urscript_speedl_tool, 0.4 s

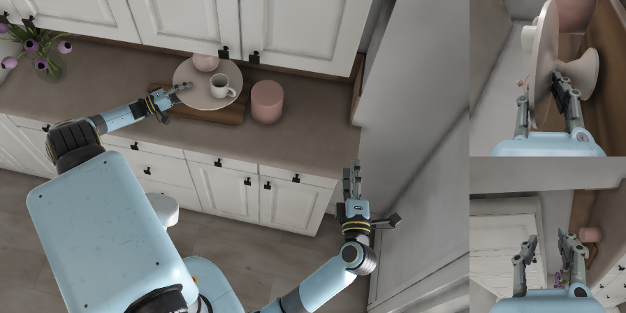R 251 983 467, 9 1 100, 0 100 -1, 40. L -218 1252 932, 92 -12 37, 11 99 5, 17. Camera 2261, -4 89 46, 100 5 0

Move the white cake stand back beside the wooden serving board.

speedl(in_tool([0.000, 0.000, 0.000, 0.00, 0.00, 0.00]), a=5) # right
rq_move(156) # right
speedl(in_tool([-0.007, 0.008, 0.000, 0.01, 0.00, 0.00]), a=5) # left
rq_move(254) # left
